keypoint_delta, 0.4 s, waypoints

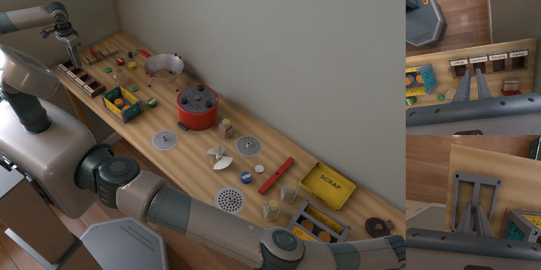R 495 1099 288, 0 100 0, -74 0 68, 14. L -590 970 1211, 0 100 0, -72 0 69, 16. Base. Camera 1117, 0 78 63, 100 0 0

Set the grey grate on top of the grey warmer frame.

R482395514491500510510500491 L499500500500500500500500500 B500500500
